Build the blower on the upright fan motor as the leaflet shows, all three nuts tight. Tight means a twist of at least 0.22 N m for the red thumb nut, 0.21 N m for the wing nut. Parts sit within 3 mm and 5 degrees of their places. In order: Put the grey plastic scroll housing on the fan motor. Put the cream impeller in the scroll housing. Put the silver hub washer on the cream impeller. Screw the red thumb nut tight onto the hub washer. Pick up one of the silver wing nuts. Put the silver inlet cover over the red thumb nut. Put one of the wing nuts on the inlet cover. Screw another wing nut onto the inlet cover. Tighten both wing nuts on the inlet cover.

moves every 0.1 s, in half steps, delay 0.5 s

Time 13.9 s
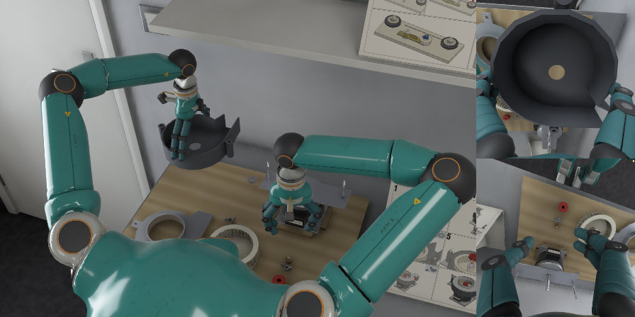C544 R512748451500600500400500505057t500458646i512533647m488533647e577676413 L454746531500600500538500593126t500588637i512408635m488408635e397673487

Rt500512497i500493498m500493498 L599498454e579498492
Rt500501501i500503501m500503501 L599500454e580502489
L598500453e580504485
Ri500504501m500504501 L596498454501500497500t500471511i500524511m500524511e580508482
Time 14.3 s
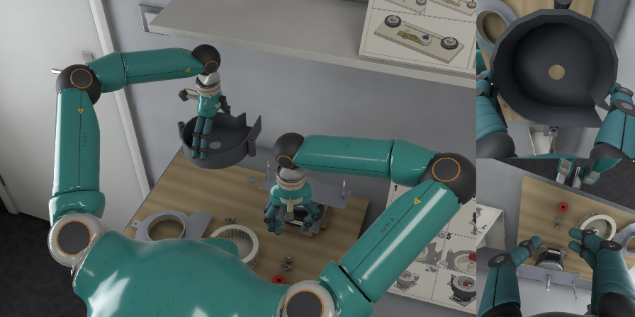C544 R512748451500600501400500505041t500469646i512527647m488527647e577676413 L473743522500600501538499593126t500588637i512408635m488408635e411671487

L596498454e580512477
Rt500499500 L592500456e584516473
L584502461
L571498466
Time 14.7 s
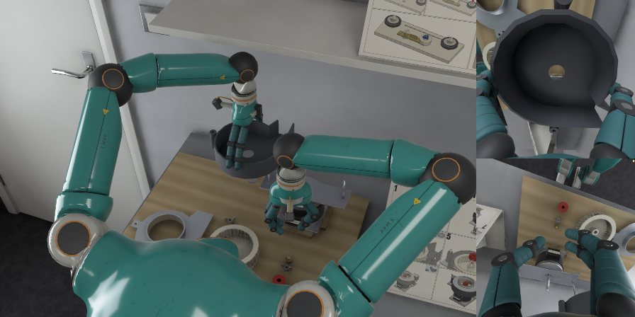C544 R512748451500600500400500505030t500476645i512523646m488523646e577676413 L494743512500600500538500593126t500588637i512408635m488408635e429671485

L551498476
L523498488
hold
L498498501
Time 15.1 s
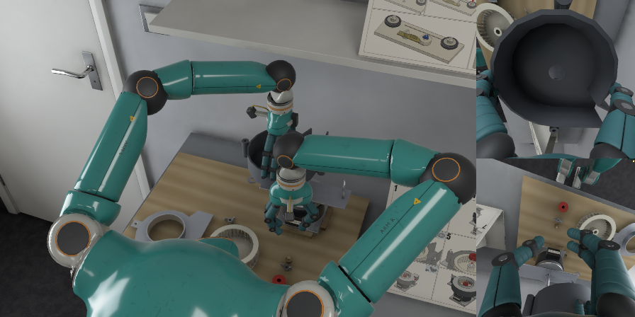C544 R512748451500600500400500505036t500473646i512526647m488526647e577676413 L515743503501600500538499593126t500588637i512408635m488408635e446675479

hold
hold
L501500502
L502500503
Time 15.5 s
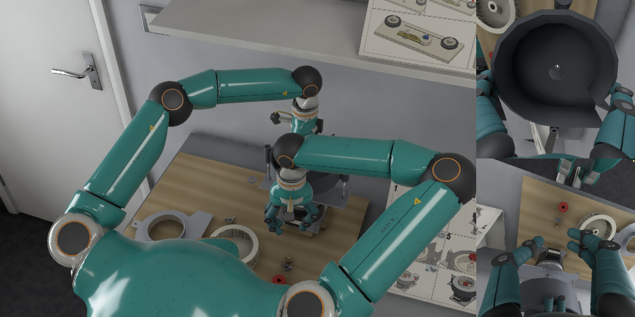C544 R512748451500600500400500505036t500473646i512526647m488526647e577676413 L524743498501600500538499593126t500588637i512408635m488408635e453677476

L502500503
L501502502
L500506500
L500508500
L500508500
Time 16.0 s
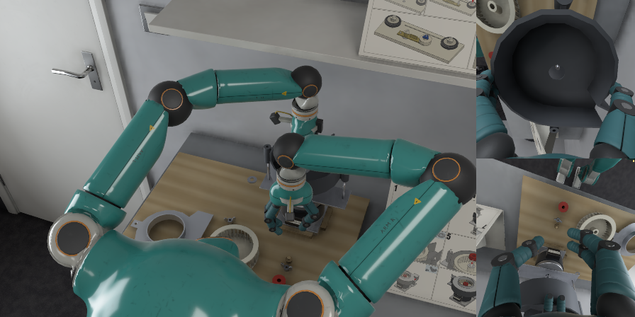C544 R512748451500600501400500505036t500473646i512526647m488526647e577676413 L524743499501600501538499593126t500588637i512408635m488408635e453677476

L500510500
L502510499
L502512499
L500510500
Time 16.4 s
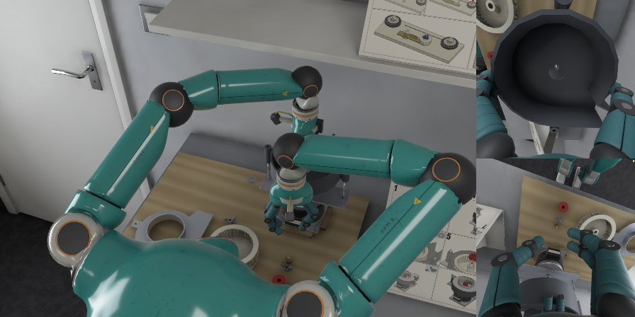C544 R512748451500600501400500505036t500473646i512526647m488526647e577676413 L524744499501600501538499593126t500588637i512408635m488408635e453678476

L500506500
L500504504
L500502504
L497502502
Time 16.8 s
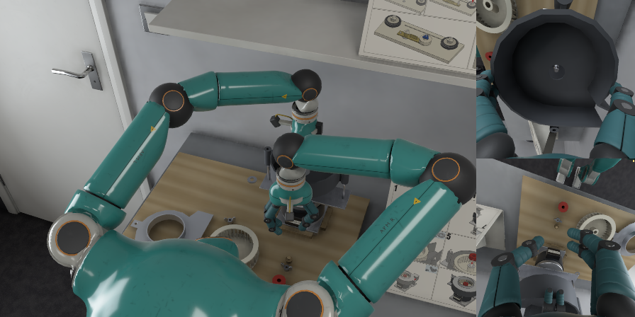C544 R512748451500600500400500505036t500473646i512526647m488526647e577676413 L524746499501600501538499593126t500588637i512408635m488408635e453679477

L495502499
L497502495
L501504495
L504504495
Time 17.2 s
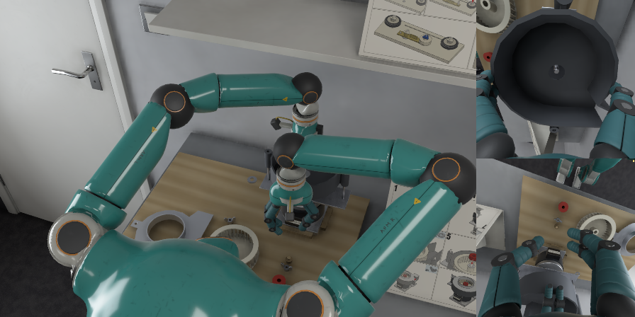C544 R512748451500600501400500505036t500473646i512526647m488526647e577676413 L524748500501600500538499593126t500588637i512408635m488408635e453680477

L506502499
L505500501
L503500505
L501500506
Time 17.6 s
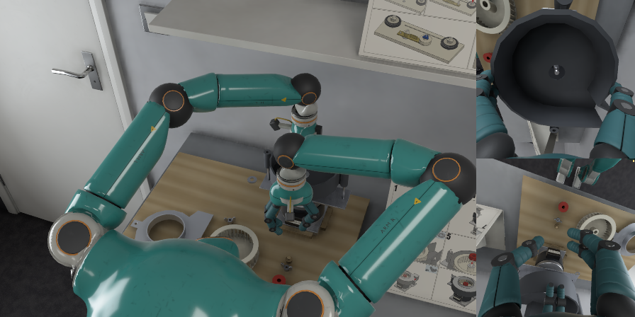C544 R512748451500600501400500505036t500473646i512526647m488526647e577676413 L524748499501600501538499593126t500588637i512408635m488409635e453679477

L499502505
L498504501
L499506498
L499508498
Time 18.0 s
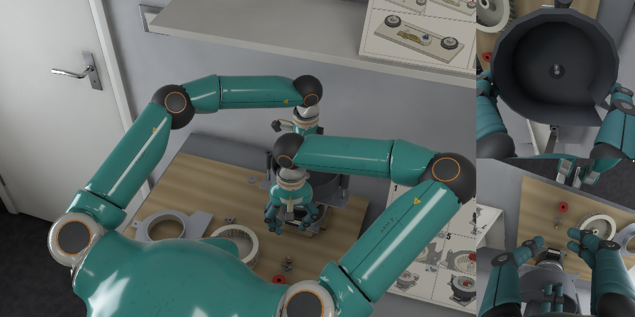C544 R512748451500600500400500505036t500473646i512526647m488526647e577676413 L525749499501600501538499593126t500588637i512408635m488409635e454681477

L500508500
L500508500
L500508500
L500510500
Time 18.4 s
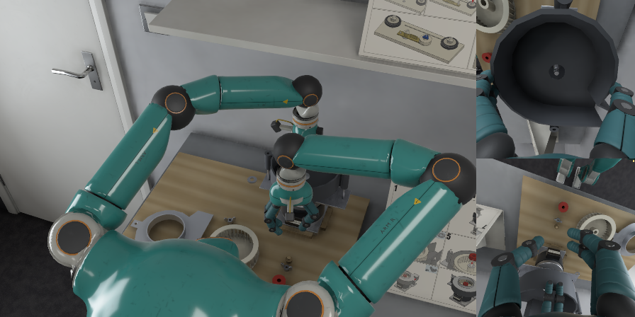C544 R512748451500600501400500505036t500473646i512526647m488526647e577676413 L524750499501600500538499593126t500588637i512408635m488409635e453681477

L500510500
L500510500
L500508500
L500508500
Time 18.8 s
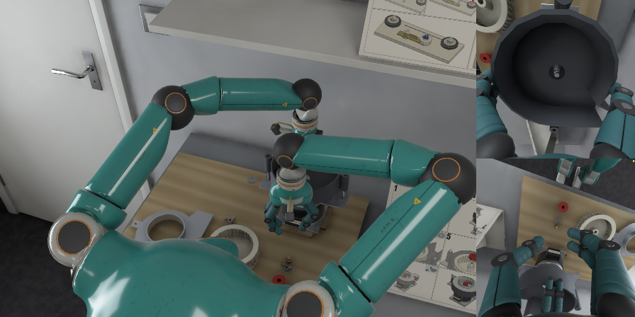C544 R512748451500600501400500505036t500473646i512526647m488526647e577676413 L524752499501600501538499593126t500588637i512408635m488409635e453682478

L500508500
L500510500
L500510500
L500508500
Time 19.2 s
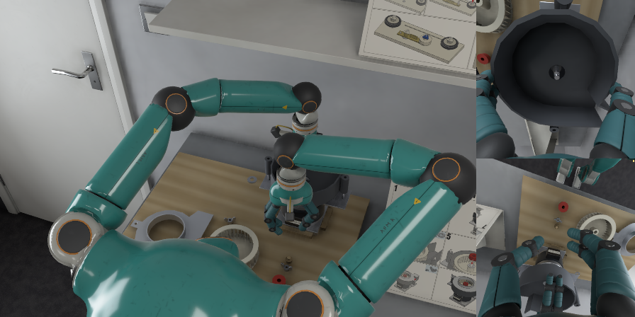C544 R512748451500600501400500505036t500473646i512526647m488526647e577676413 L524755499501600501538499593126t500588637i512408635m488409635e454683478

L500508500
L500508500
L500508500
L500508500
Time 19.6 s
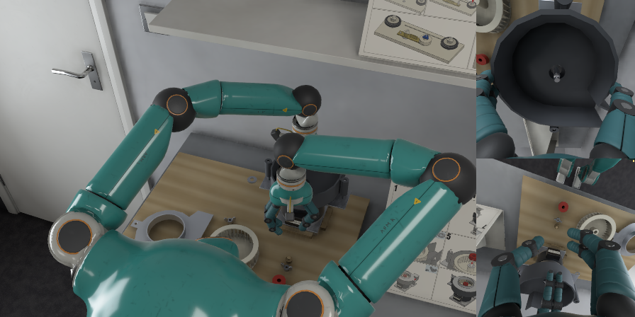C544 R512748451500600501400500505036t500473646i512526647m488526647e577676413 L524757499501600501538499593126t500588637i512408635m488409635e454684479

L500510500
L500510500
L500508500
hold
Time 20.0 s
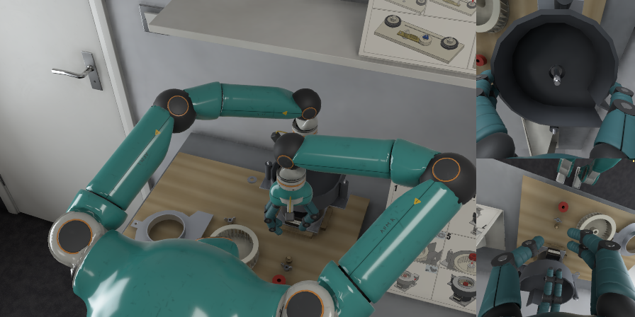C544 R512748451500600501400500505036t500473646i512526647m488526647e577676413 L524759499501600501538499593126t500588637i512408635m488409635e454685479

hold
L500498500
hold
hold
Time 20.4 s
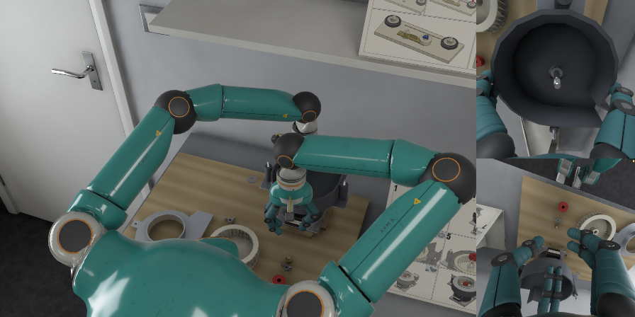C544 R512748451500600501400500505036t500473646i512526647m488526647e577676413 L524761499501600501538499593126t500588637i512408635m488409635e454685479

hold
hold
hold
R480516510 L502500499t500485507i500511506m500511506
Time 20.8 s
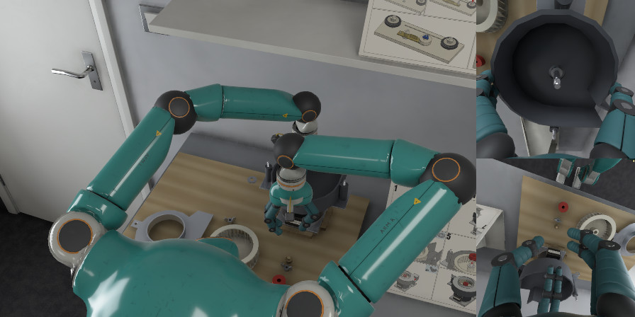C544 R512748451500600500400500505036t500473646i512526647m488526647e577676413 L524761499501600500538499593126t500588637i512408635m488409635e454686479

R459534520 Lt500501500i500500501m500500501
R441550531 Lt500501499i500498499m500498499
R433560536 Lt500502498i500497498m500497498
R425566538500502500500e432530576 Lt500503497i500497497m500497497
R422566540e425532573 L500496500t500496502i500502501m500502501
R423566539e427540565 L498474501500496500500t500484509i500511507m500511507
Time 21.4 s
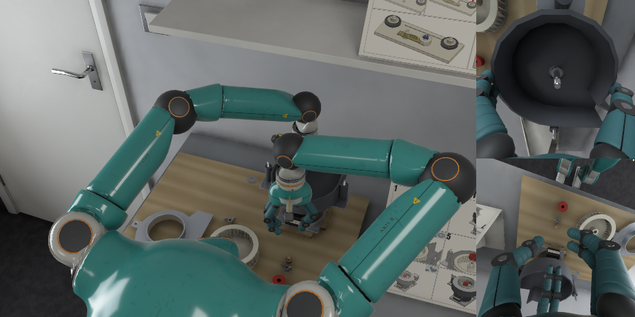C544 R509750452500600500400500505036t500473646i512526647m488526647e573678418 L524761499501600501538499593126t500589636i512408635m488408635e454685479

R427564537e431544556 L497454502500492500500t500479511i500514508m500514508
R438550533501500502500e439534542 L490434511500486500500t500504498i500500499m500500499
R453542524e452528529 L477438521500480500500t500502500i500503502m500503502
R475524513 L458456539500474500500t500503500i500502502m500502502
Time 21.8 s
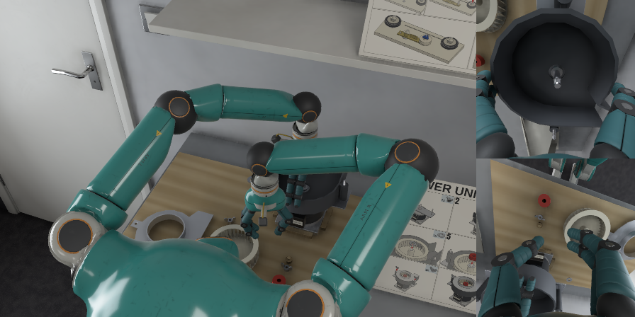C544 R494763460501600500400501506036t500473646i512526647m488526647e559684435 L525761499501600501538499593126t500592634i512405633m488406633e454685479

R491506505 L445468556500470500500i500506505m500506505
L434488568498470501500t500492505i500510507m500510507
L426498575498472501500t500497502i500510506m500510506
L423500577498470501500t500497502i500505503m500505503
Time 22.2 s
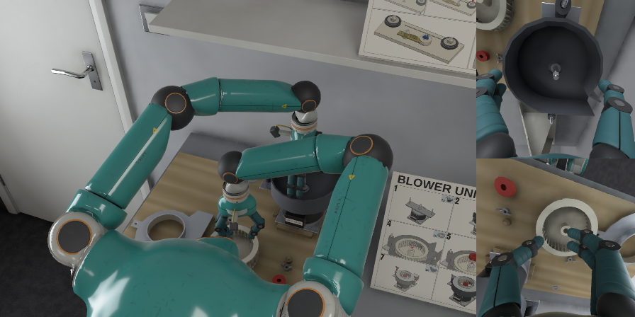C544 R480776467500600499400500506036t500473646i512526647m488526647e545692445 L523750501501600501530499595126t500582640i512413638m488414638e451680478

L425502576500470500500t500498501i500505502m500504502
L432512569501470502500
L444526558501472502500i500502501
L460548543500472500500t500486505i500512505m500513505
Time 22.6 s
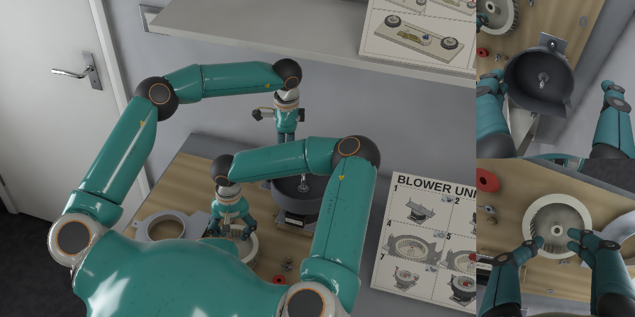C544 R477778468500600500400500506036t500473646i512526647m488526647e544693445 L510745513501600500509500600126t500579643i512419643m488420643e441677483

L476564526500472500500t500499501i500500501m500501501
L490568511500476500500
L497560502501482502500t500506498i500495498m500495498
L500536500
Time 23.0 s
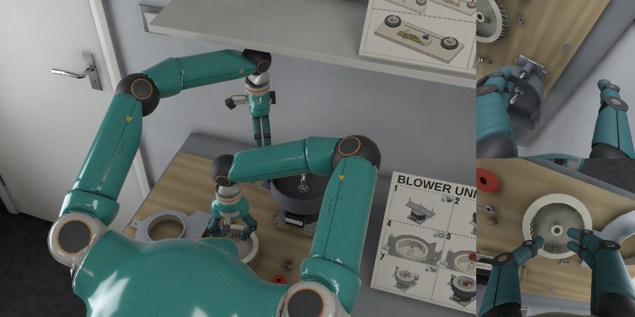C544 R477778468500600500400500506036t500473646i512526647m488526647e544693445 L494747529500600500486500599126t500576645i512425646m488425646e432680488

L502512499500498500500
hold
hold
hold
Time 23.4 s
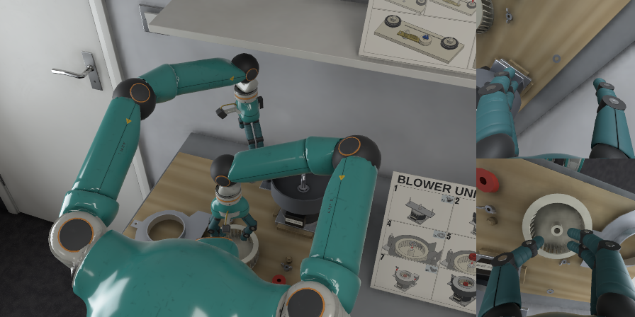C544 R477778468500600500400500506036t500473646i512526647m488526647e544693445 L490760534500600500468500595126t500573646i512427647m488428648e431686490

hold
hold
hold
hold
hold
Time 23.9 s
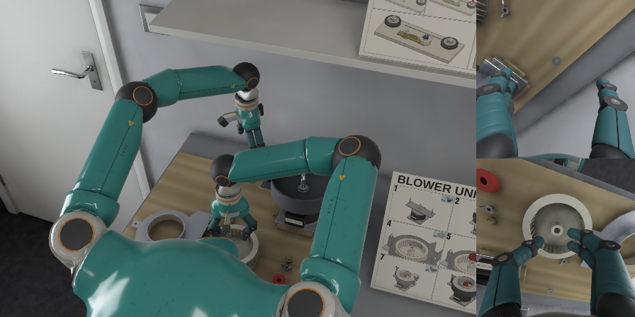C544 R477778468500600500400500506036t500473646i512526647m488526647e544693445 L490763534500600500465500594126t500575646i512426647m488426647e432687491

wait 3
R500510500
R500522500
R500534500500502500500
R498540501
R499540498
R499534498
R500518500
hold
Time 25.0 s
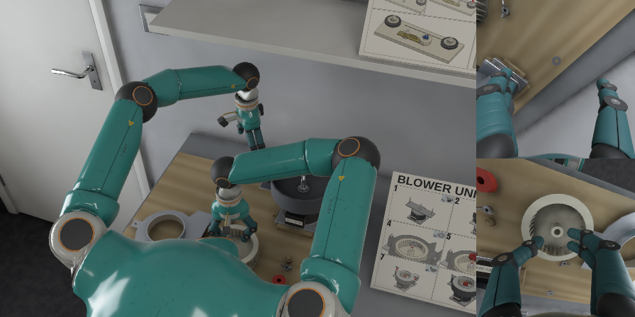C544 R477781468500600500400500506036t500473646i512526647m488526647e544696446 L490763534500600500465500594126t500575646i512426647m488426647e432687491

hold
R500500500t500505500i500496500m500496500
Ri500495500m500495500
Rt500505500i500495500m500495500
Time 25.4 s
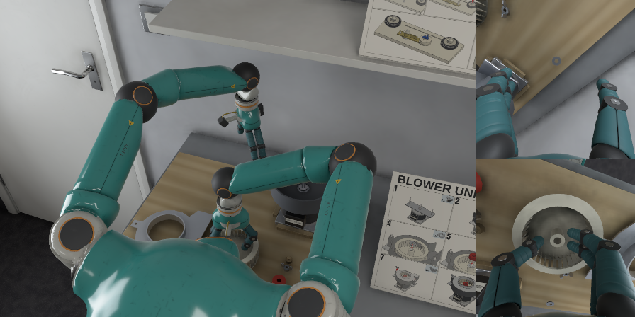C544 R477789468500600500400500507036t500473646i512526647m488526647e543700447 L490763534500600500465500594126t500575646i512426647m488426647e432687491

Rt500505500i500495500m500495500
Rt500505500i500495500m500495500
Rt500505500i500495500m500495500
Rt500505500i500495500m500495500
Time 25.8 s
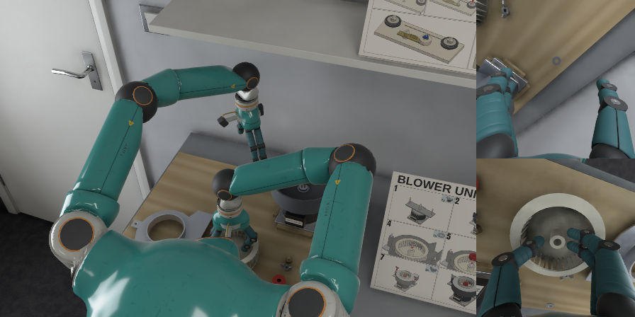C544 R477789468500600500400500507030t500476646i512523647m488523647e543700447 L490763534500600500465500594126t500575646i512426647m488426647e432687491

Rt500505500i500495500m500495500
Rt500501500i500495500m500500499
Rt500505498i500497499m500496499
Rt500513494i500491496m500490496
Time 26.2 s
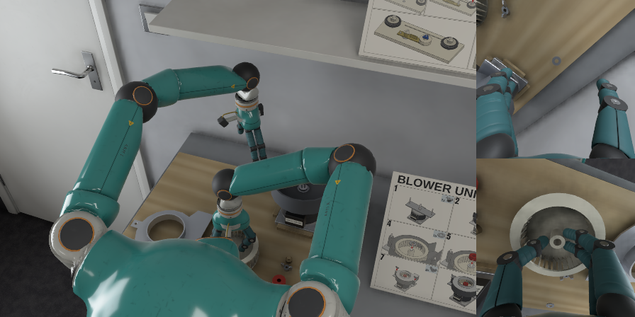C544 R477789468500600500400500507019t500482646i512518647m488518647e543700447 L490763534500600500465500594126t500575646i512426647m488426647e432687491

Rt500516492i500489495m500487495
Rt500515493
R500496500t500515494m500488496
R500490500
R500480500i500489496
R500472500
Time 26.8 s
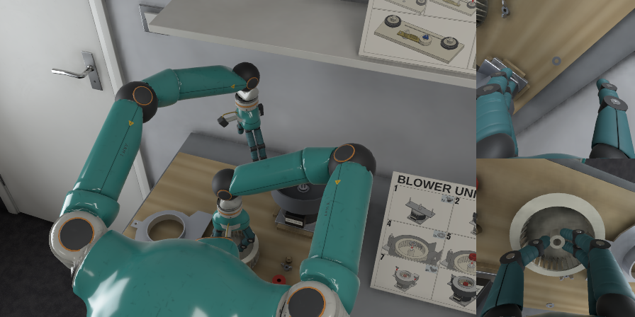C544 R477789468500600500400500507013t500485645i512514647m488516647e543700447 L490763534500600500465500594126t500575646i512426647m488426647e432687491

R499470503
R501472502t500516493i500487495m500486495
R500482500t500518492i500486494m500484494
Rt500520490i500484493m500483493
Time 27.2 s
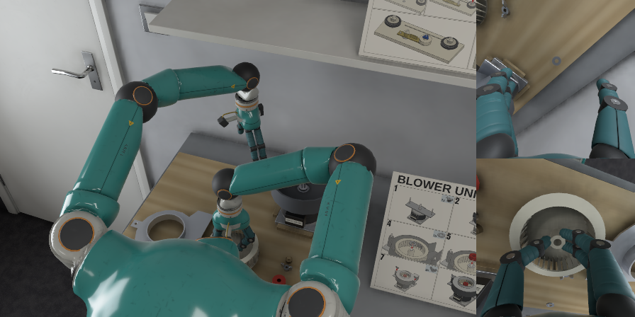C544 R477788468500600500400500507012t500486645i512514646m488516647e543699447 L490763534500600500465500594126t500575646i512426647m488426647e432687491

Rm500483493
hold
R501496502
R509474506e508480493
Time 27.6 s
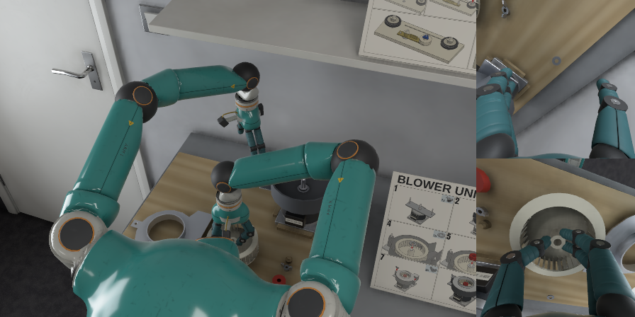C544 R477782468500600500400500507012t500486645i512514646m488516647e544696446 L490763534500600500465500594126t500575646i512426647m488426647e432687491

R519450512e517466485 Lt500496500i500504500m500504500
R526426517e524460478 Lt500488500i500512500m500512500
R533412520e528456473 Li500512500
R535402523e529454471 Lt500490499i500511499m500511499
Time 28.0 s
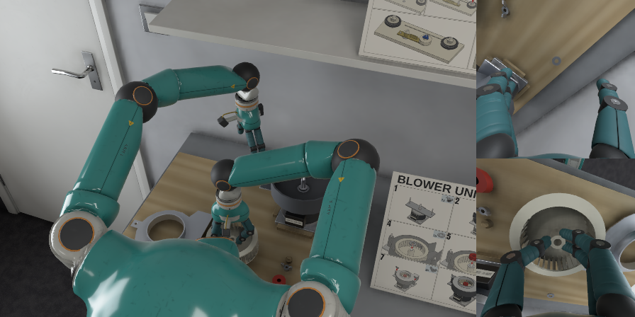C544 R477782468500600500400500507012t500486645i512514646m488516647e544696446 L490763534500600500465500594126t500575646i512426647m488426647e432687491

R536402525501500502500e526458470 Lt500493499i500511499m500511499
R542406526e526464470 Lt500494500i500512500m500511500
R548418529e524472474 Lt500494500i500506500m500505500
R561442538e524486478 Lt500494500i500505500m500505500e503496498
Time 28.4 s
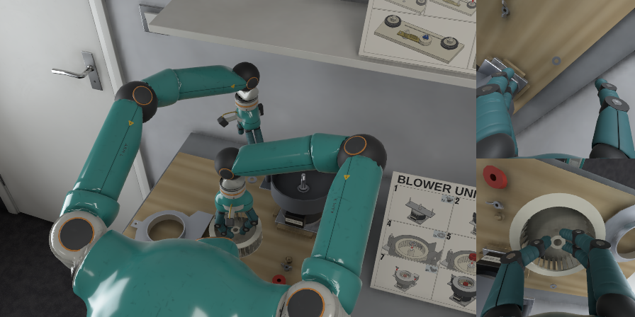C544 R482769471500600500400500507012t500486645i512514646m488516647e549687441 L490763534500600500465500594116t500567646i512434647m488434647e432687491

R571462548500500500500e526498482 Lt500492500i500503500
R582486553e528512488 Lt500496501i500508500m500507500
R587506555500500500500e528522492 Lt500501500i500501500m500502500
R587522555e524528497 Lt500501500i500502500m500502500
